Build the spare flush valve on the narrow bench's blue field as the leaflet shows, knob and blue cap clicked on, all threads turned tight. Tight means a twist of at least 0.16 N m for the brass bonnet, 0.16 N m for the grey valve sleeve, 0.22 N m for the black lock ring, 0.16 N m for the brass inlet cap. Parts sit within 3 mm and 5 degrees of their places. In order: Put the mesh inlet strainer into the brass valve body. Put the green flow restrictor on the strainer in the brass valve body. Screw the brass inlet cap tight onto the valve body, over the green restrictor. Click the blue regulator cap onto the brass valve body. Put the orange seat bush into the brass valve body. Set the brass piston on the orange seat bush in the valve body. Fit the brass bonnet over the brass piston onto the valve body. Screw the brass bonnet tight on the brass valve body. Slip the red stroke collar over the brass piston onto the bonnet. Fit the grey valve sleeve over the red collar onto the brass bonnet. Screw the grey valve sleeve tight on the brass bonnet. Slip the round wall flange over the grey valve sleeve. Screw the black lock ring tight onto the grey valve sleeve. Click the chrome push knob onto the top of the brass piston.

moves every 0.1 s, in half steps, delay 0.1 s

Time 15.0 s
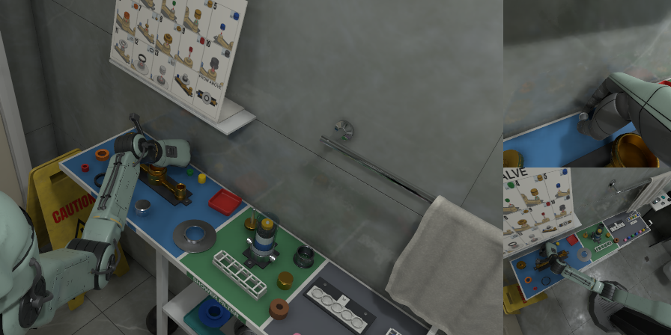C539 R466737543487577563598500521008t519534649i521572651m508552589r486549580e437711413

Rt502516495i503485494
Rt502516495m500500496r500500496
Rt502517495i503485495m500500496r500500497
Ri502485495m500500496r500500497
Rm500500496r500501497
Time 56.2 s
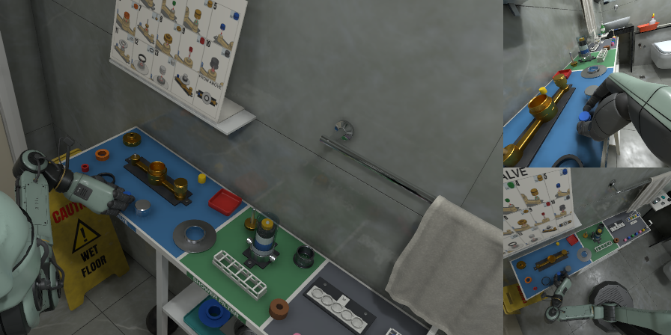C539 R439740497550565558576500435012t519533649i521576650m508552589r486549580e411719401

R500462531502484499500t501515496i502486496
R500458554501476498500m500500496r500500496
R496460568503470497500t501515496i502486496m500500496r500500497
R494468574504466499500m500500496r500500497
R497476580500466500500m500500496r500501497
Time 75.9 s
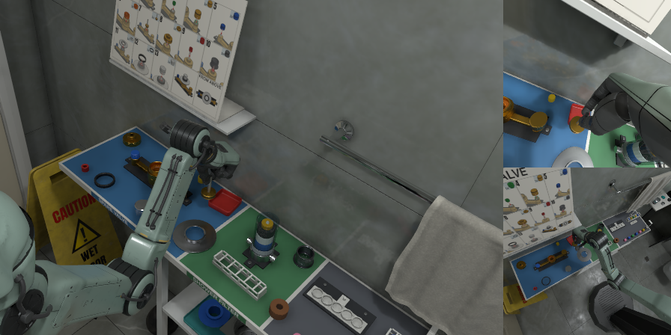C539 R495710492489598513573499569000t519544649i522567650m508553576r486551568e459714403

R407482555
R408488559500500500500
R410496565
R415502569500502500500
R429508565
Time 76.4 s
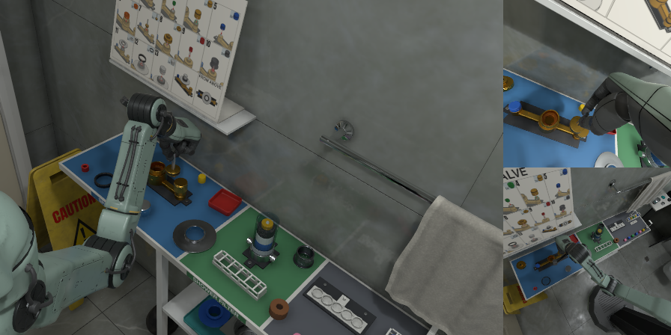C539 R467707511488599512573501568000t519544649i522567650m508554576r486551567e443707416

R445512555502502499500
R468522534
R489530513
R501520502
hold
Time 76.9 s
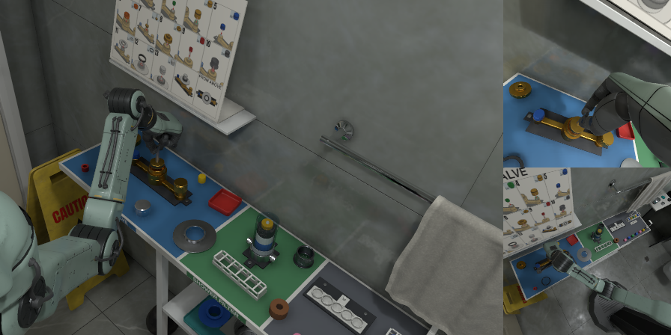C539 R458713519489599512574500568000t519544649i522567650m508554576r486551567e438706418

R501498498
Rt503515495
hold
hold
R500506500500502500500
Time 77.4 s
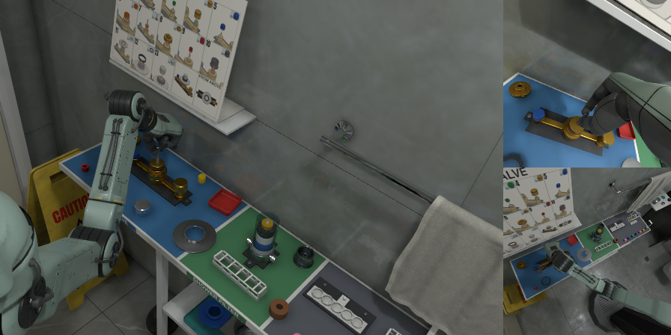C539 R459713519489599513574500568000t520544649i522567650m508554576r486551567e438706418

R500512500
R500516500
R500518500
R500512500
hold
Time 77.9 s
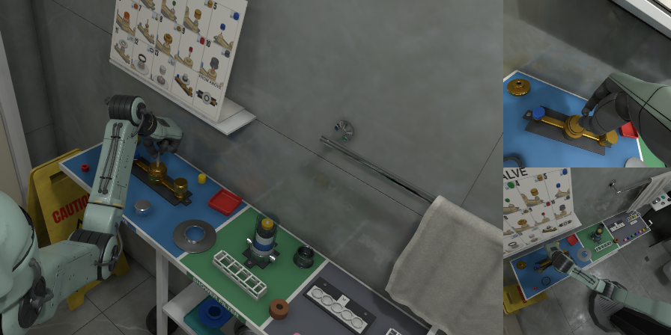C539 R459717519489599513574500567000t520544649i522567650m508554576r486551567e438707417

hold
R500500500t502512496i501488496
R500502500t501504499i501496499
Rt500499500i501500500
Ri501500500
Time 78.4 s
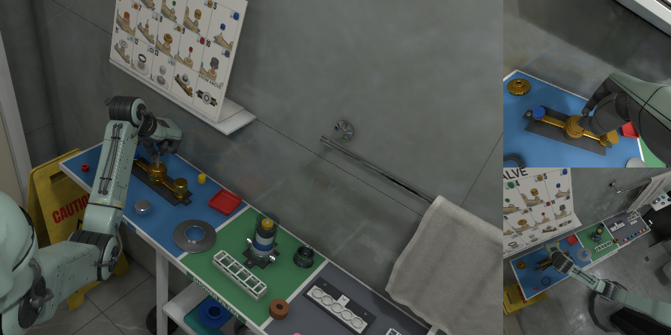C539 R459717520489599513574500567000t520543649i522568651m508554576r486551567e438707416

Ri500501500
R502502499t500500499
Rt500498500i499503500
Rt500493500i499507500m500499503r500499504
Rt500492500i499507500m500500505r500499506
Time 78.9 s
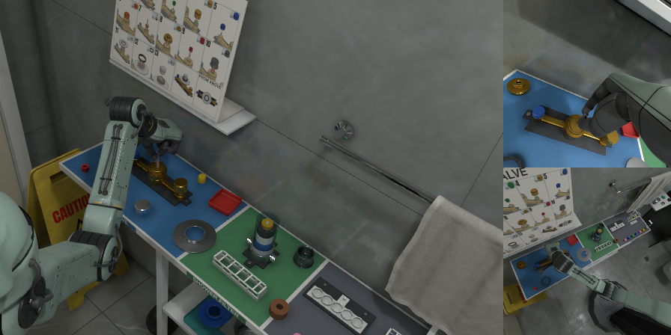C539 R459717519489599513574500567003t520541649i522570651m508554576r486551567e438708416

Rt500496500i499504500m500499509r500499507
Rm500500506r500499507
R499494498i499501499m500501504r500499506
R501476498t500497500i499505500m500500503r500499504
R502464499t500493500i499508500m500500503r500499502
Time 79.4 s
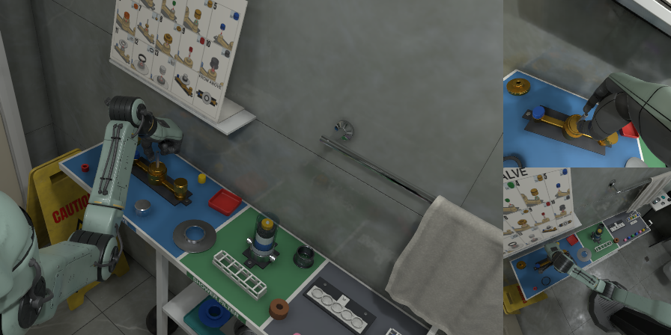C539 R459716519489599513574500567011t520535649i521576650m508554585r486549578e438707416

R496472509503500503500t500490500i499510500
R485486529508502508500t500489500i499511500m499500502r500500501
R471502552513504511500t500489500i499511500
R457514568516504514500t500489500i500511500
R451528572517506516500t500489500i500511500m500499501
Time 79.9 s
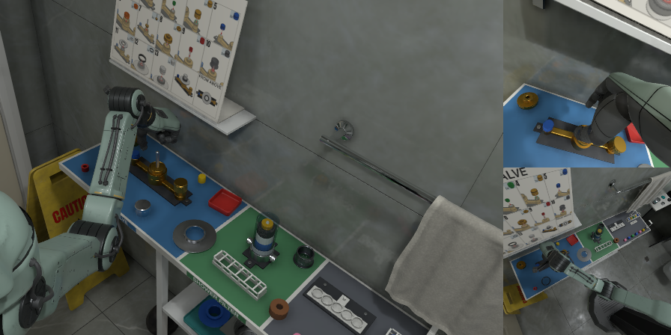C539 R452713530481596522576500565036t519518649i520594650m507553589r486549580e437703421

R451538570519508516500t500489500i500511500
R452548567521508515500t500491500i500508500
R457552568523508514500
R462556567523508514500
R465554562520508513500
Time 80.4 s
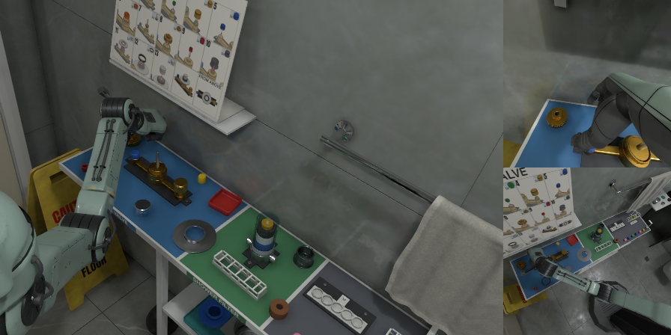C539 R441724548471588538580500560053t520507649i520606650m508552589r486549580e433701423

R474546549515508508500
R484534531510504506500
R491516513
hold
hold
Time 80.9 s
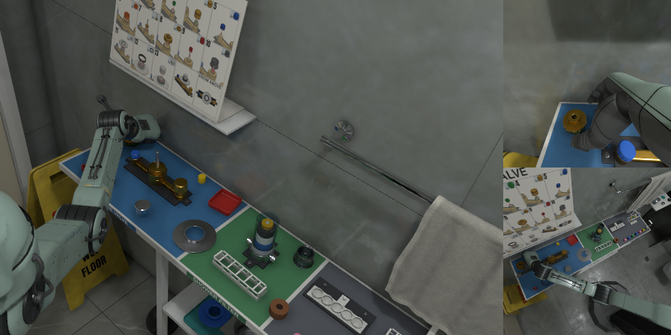C539 R435732558467582547582500557054t520506649i520606650m508552589r486549580e431697425

hold
R494516514t500502500
R489530526t500505500i500497500
R486532525
R487528520t500504500i500497500
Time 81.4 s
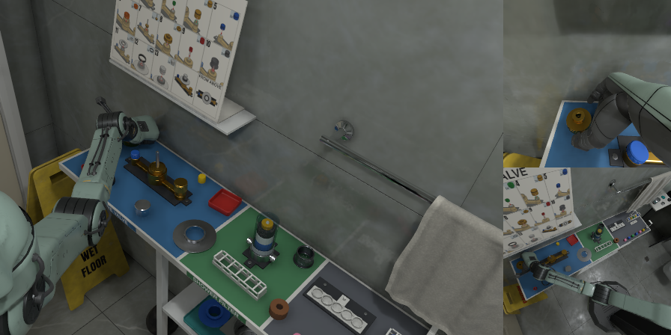C539 R433738562467582547582500558049t519510649i520604650m508552589r486549580e430692429

R493516510t500504500i500497500
R499504502i500497500
Rt500504500i500497500
Ri500496500
Rt500504500i500496500
Rt499504500i500496500
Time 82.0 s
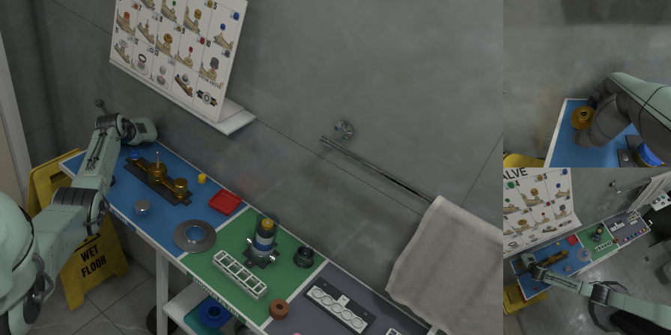C539 R432740564467582547582500557042t520514649i520598650m508552589r486549580e429689430

Rt499504500i500496500
Rt499499500i500495500
Ri500495500
Ri500494500
R499498498500502500500i500494500
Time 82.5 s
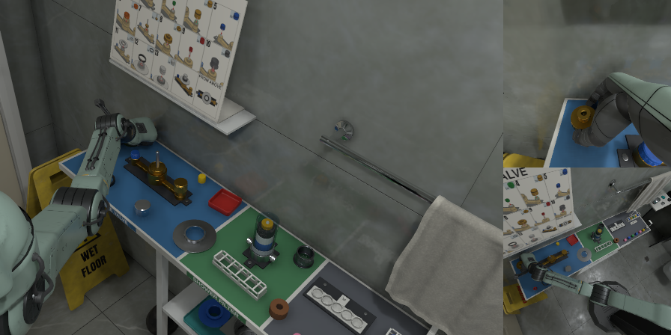C539 R432740563467582547582500557038t520515649i520593650m508552589r486549580e429689430

R502486493i500494500
R505472488500502500500t500505500i500495499
R514458475502504499500t500515498i501486497m500500497r500500497
R521454463502506499500t501526496i503477494m500500496r500500496
R525452456501506502500t501526495i503476494m500500496
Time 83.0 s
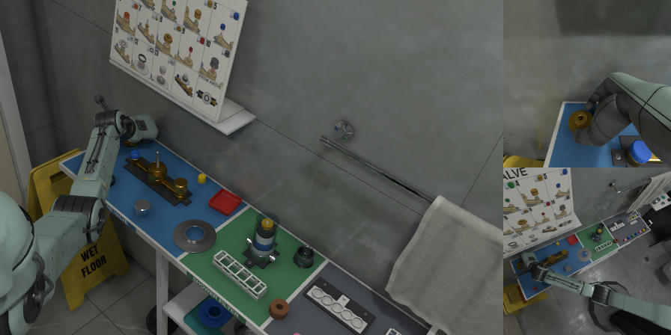C539 R434733559469582548584499555022t520524648i521579649m508552587r486549578e430697425

R532446452501506502500t500494501i499508502m500500503r500500503
R536442444501506502500t499489503i498513505
R542440436500506500500t499492503i498509504r500500503
R549442430500506500500t500504501
R552448425t500508500i500496500
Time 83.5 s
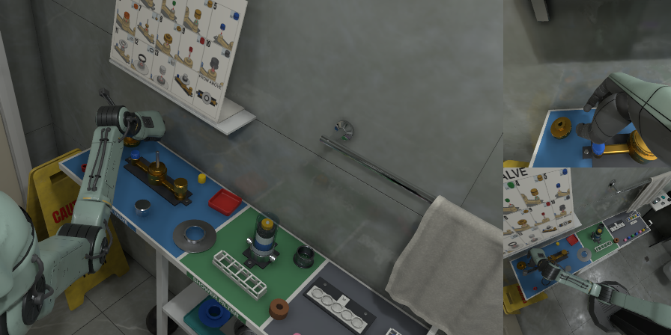C539 R443719546471581551587500550017t520529648i521578650m508552589r486549580e433706418

R553456421498504501500t500508500i501495500
R550468418498504499500
R544482419498502499500t500504500i501495500
R533496439496502499500t499504500i500496500
R518508462t500504500i500495500
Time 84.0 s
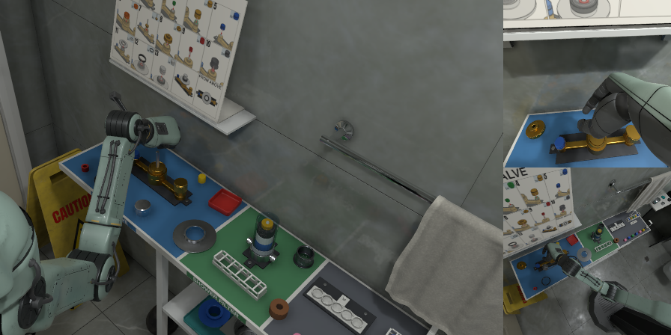C539 R457708524473581552589499546004t520538649i522571650m508552589r486549580e438716408

R508510483t500505500i500495500
Rt500505500i501495500
R500500500t500505500i501495500
Rt500505500
R499500502t499500500i500502500
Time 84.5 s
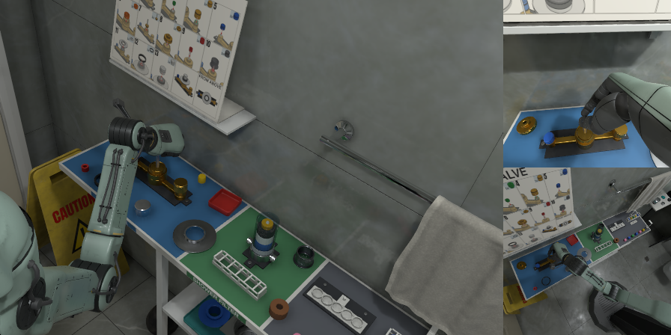C539 R459710518474582551589500546000t520546649i522564651m508552589r486549580e439718405

R490500517t500496500i499507500
R477500536t500492500i498514501
R463508554t500490500i498515500
R454520567t500489500i498514499
R449530570t500489500i498511499
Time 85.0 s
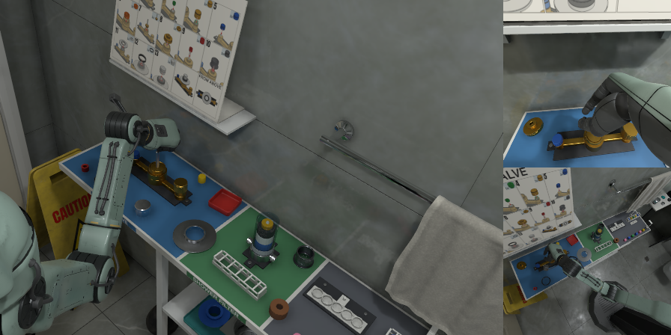C539 R454711526474582550589500546004t519539649i521573651m508552589r486549580e437714409

R451538570t500489499i499511499
R454544567t500489499i499510499
R454548565t500489500i499511500
R459552563t500488500i499511500
R463552560t500488500i500511500
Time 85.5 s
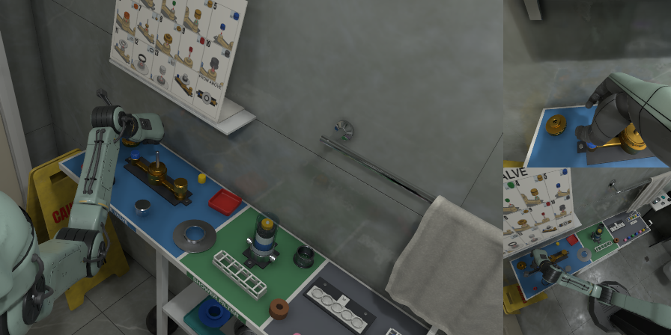C539 R440723547474583550589500546033t519520649i519593650m508552589r486549580e429704420

R472546547t500489500i500511500
R480536533t500491500
R492518517i500504500
R499504504t500498500
R502500499
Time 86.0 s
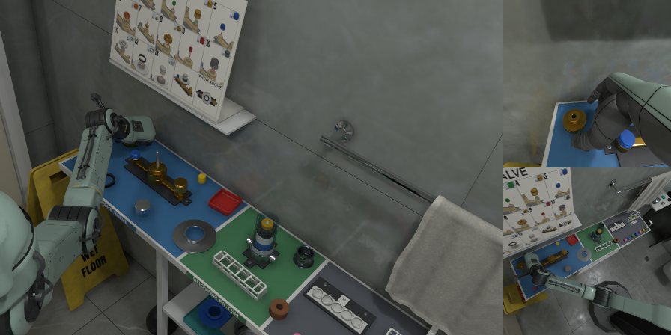C539 R434732557474582550589500546054t519506649i519605650m508552589r486549580e427697425

hold
R501502502t500502500
R497514511t500506500i500496500
R492526523
R489532526t500505500i500496500
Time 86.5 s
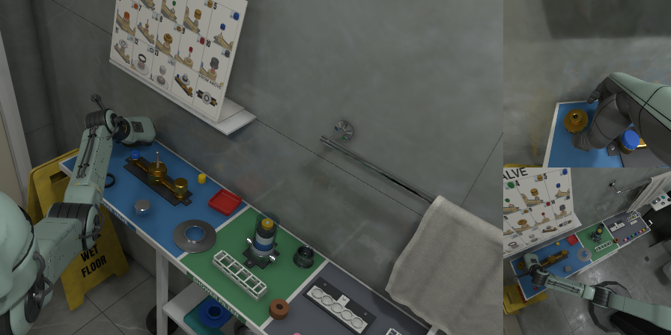C539 R434735558474582551589500546049t519509649i519603650m508552589r486549580e427696426

R488528524t500504500i500496500
R493518512t500504500i500496500
R497504503t500504500i500495500
Rt500504500i500495500
R500502500t500504500i500495500
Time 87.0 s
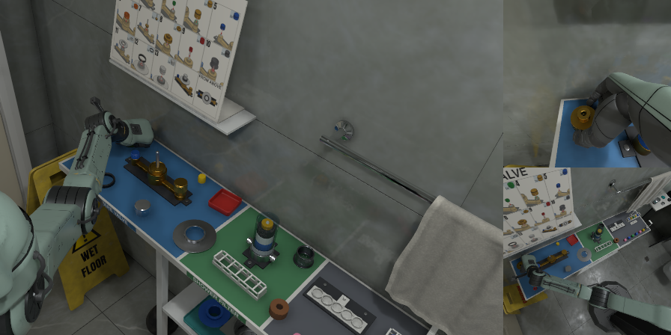C539 R432739562474582551589500546039t520516649i519596650m508552589r486549580e426689431

Rt500504500i500495500
Rt500499500i500495500
Ri500494500
Ri500494500
Rt500504500i501496499
Rt500515499i501487498m500500497r500500497
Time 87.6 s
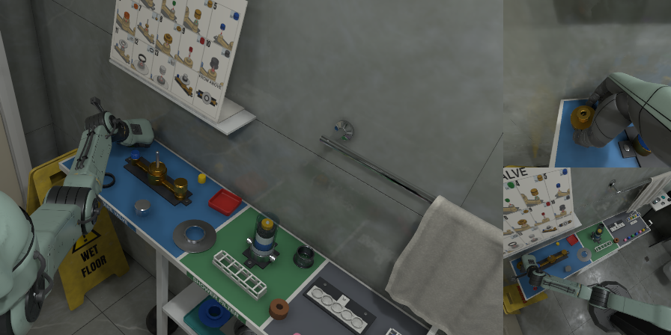C539 R432740562474582551589500546036t520515649i520590650m508552589r486549580e426689431

R499500498t501524496i503479495m500500496r500500496
R503488495t501527495i503476494m500500496
R508474492t501527495i504474494m500500496r500500497
R517460481m500500496r500500497
R524454466502498499500m500500496r500500497
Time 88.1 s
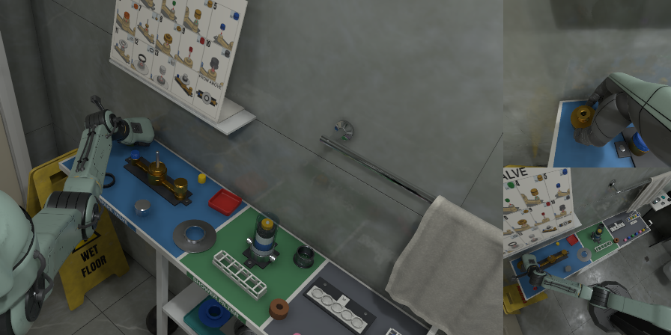C539 R434735560474582551589500546033t520518649i520588650m508552583r487549575e427693428

R528456459m500500496r500501497
R533450454500498500500t502527495m500500496r500501497
R536444449
R539442439501498502500m500501497r500501497
R543440432
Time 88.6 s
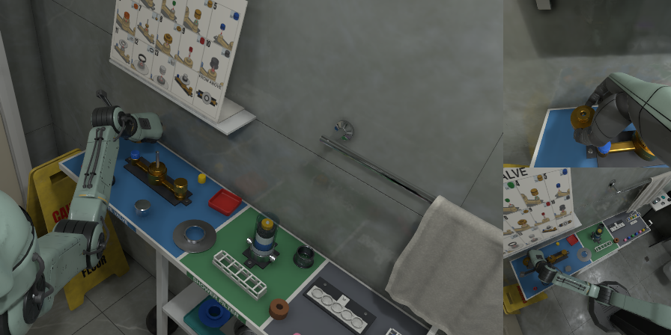C539 R441723548473582551588499547033t519518649i521588650m508552578r486550571e430704420

R546442427
R549448424t503527495m500501499r500501498
R550460420
R548474420498502499500
R540490435
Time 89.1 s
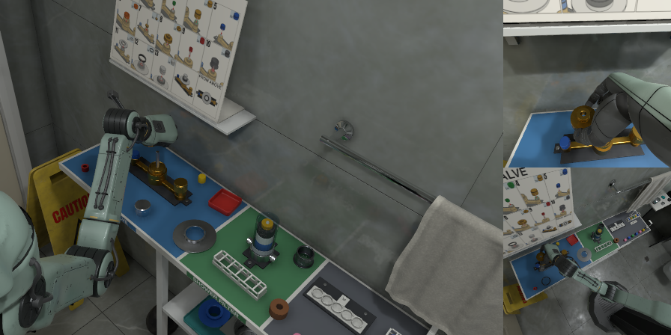C539 R456709524474582551588499547034t520518649i521588650m508554575r486551567e438715408

R526504460498502501500
R515508479
hold
hold
R500502500
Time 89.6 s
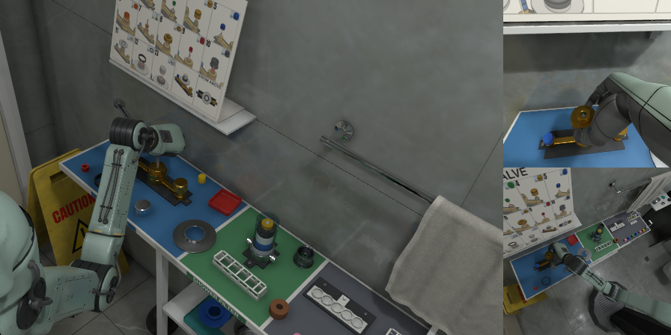C539 R459710519474582551589500546034t520518649i521588650m508554575r486551567e439718405

R500514500499500502500
R502528499499500504500
R502530499501500504500
R502522499
R502510499
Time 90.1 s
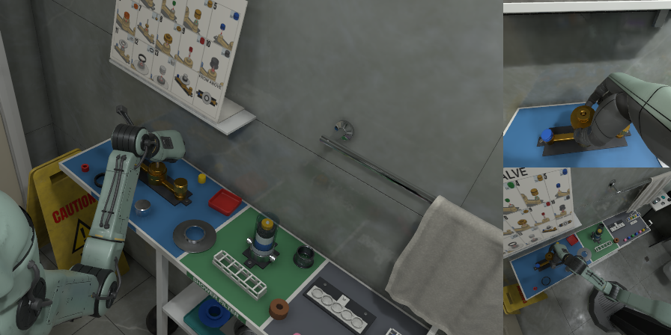C539 R460716519472581551589502546034t520518649i521588650m508554575r486551567e439720402

hold
hold
hold
R499514498t504527495i502475494
R499532498
R500540500
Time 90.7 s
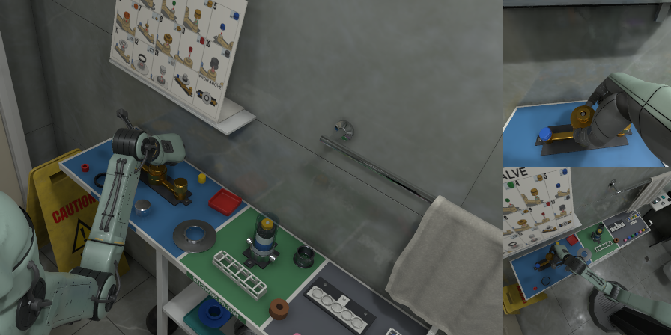C539 R460719518472582551589502546034t521518649i519588650m508554575r486551567e439720401

R500536500
R499528498
R499518498500502500500
R498508499500516500500
R497502497500530500500
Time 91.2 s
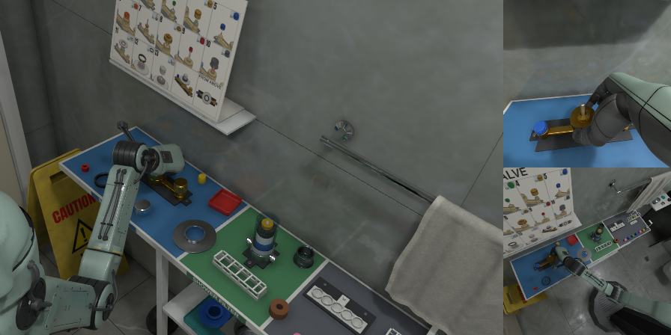C539 R460727518473581551590502544034t522518649i519587650m508554575r486551567e439723397

R495504497500536500500t501528494
R496504499498536501500
R496502499498536501500
R496502499500534500500
R498502499500522500500
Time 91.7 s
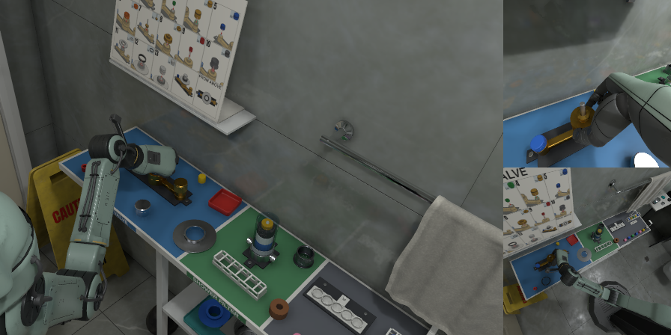C539 R459727518494581558600502509034t521518649i519588650m508554575r486551567e431721401

hold
hold
R500504500t501521497i503482497
R500506500t500507499i501494499
R500504500t500499500i500501500
hold
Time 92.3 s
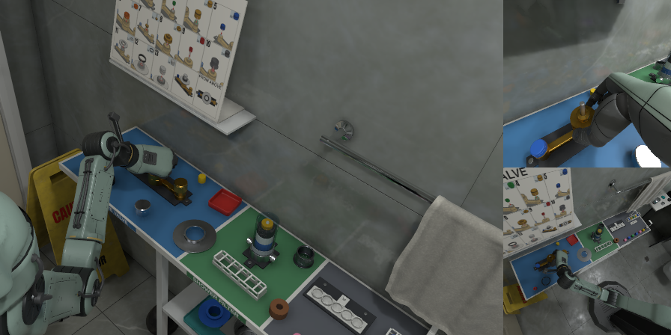C539 R459727518496581558600502505035t522517649i520588650m508554575r486551567e431720402

R501502502
Rt499500500i500501500
Rt500498500i500503500
Rt499495500i500509500m500499504r500499504
Rt499493500i500510500m500498508r500499506
Rt499497500i500507500m500498509r500499506
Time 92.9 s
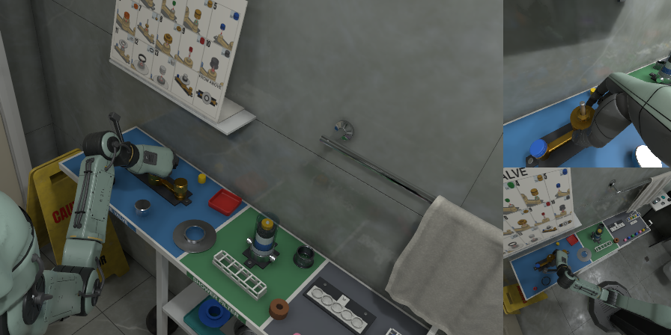C539 R459727518495581558600502505041t521513649i519593650m508554576r486551568e431720402

R501496498t499501500m500500507r500499507
R501482487m500501506r500499506
R500472479498498501500r500499505
R501472487492490500500
R501478498487484497500m500500501
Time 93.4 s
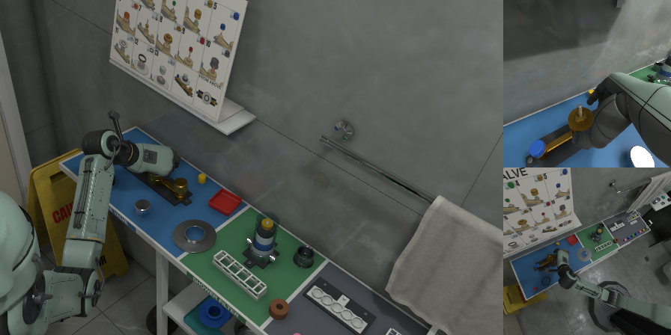C539 R459723515494582557600502507046t520511649i519600650m508553589r487549579e431720402

R501488502
hold
hold
R499500498500498500500
R500500500
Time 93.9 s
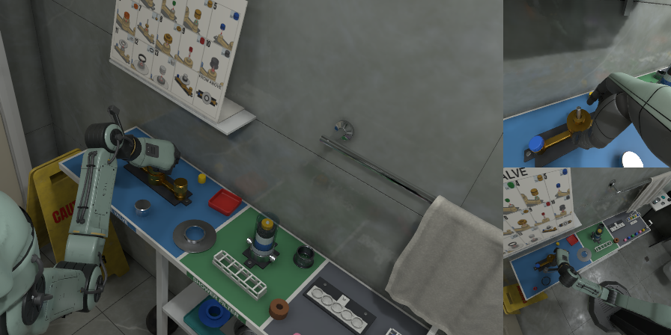C539 R459721515492585552599501513046t520511649i519600650m508553589r487549580e432719404

hold
hold
Rt500498500i501504501m500500505
Rt500490501i504512502m499506527
Rt500482500i508518501m498526549
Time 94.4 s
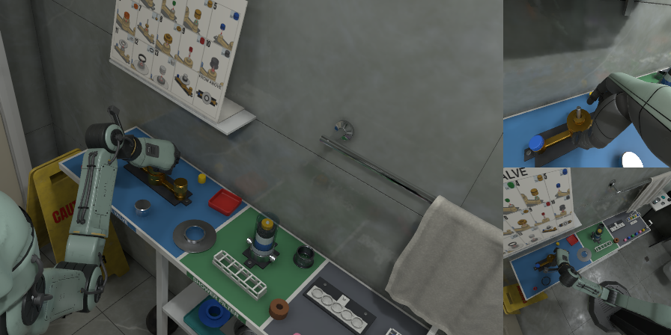C539 R459721515491585552599502514052t520508649i521606651m508553599r487549580e432719404

Rt500480498i507515499m498563550
Rt500486498i507511498m501564531
Ri504506498m503541508
Rm502517500
hold
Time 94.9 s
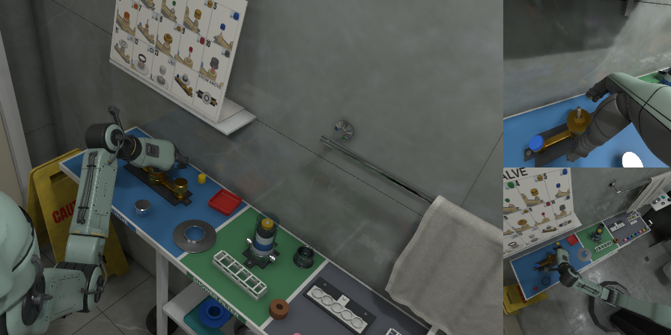C539 R459721515491585552599502514115t520487648i530621650m508621650r487549580e432719404

hold
R501494502494494500500t500501501i501501500m500498500
R501488504487488497500t500505501i501498499m500494500
R501482504482480495500t500508501i500494499m500491500
R502480506479476493500t500510501i500492499m500490500
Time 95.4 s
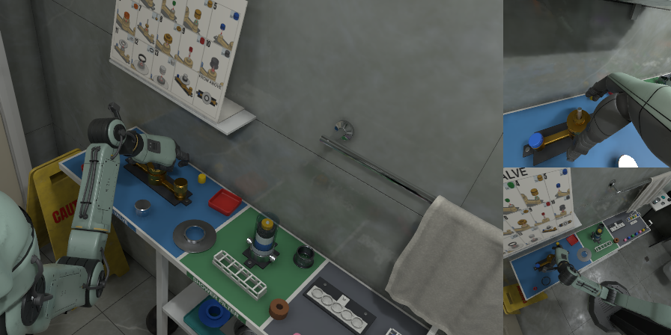C539 R459720515489588546598501520111t520490648i531618651m508621650r487549580e433717406

R501482510479474491500t500510501i500491500m500489500
R500488515478474489500i500490500m500489500
R499492517478474489500t500504499i500490500m500489500
R499496517478476489500t500503498i500496500m500495500
R498504515480476487500t500506499i500496500m500495500
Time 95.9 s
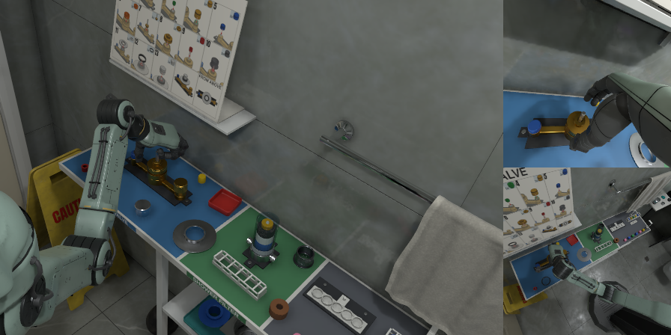C539 R459716518490597521589499546081t520503649i531603650m508603650r487549580e435708416

R496510514482474486500t500509499
R496514507482474486500t500502500i500497500m500497500
R497514505484476486500t500509500i500493500m500494499r500500497
R496516501489482489500t500502500i501500500m501500500r500499500
R498518499493488491500t500507500i500498500m500498500r500499500
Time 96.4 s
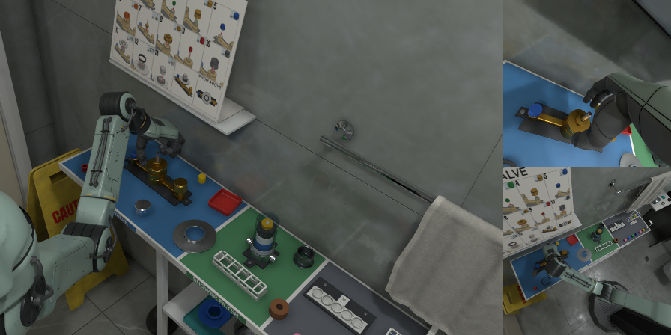C539 R458720520500600503576498565065t520513649i531597650m508597649r487548578e434705419

R499528498496494495500t500499500i500503500m500503500r500500502
R500536500m500502500
R500524500
R500508500
hold
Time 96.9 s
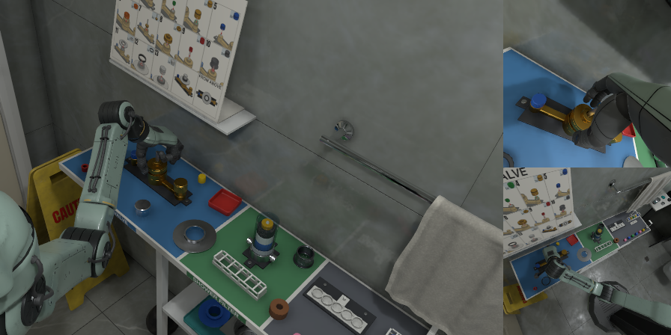C539 R458726520502600502574497567068t520513649i531600650m508600650r487548580e434707417

hold
Rt500501500i500499500m500499500
hold
R496498499
R478502502
R465508499
R497506468
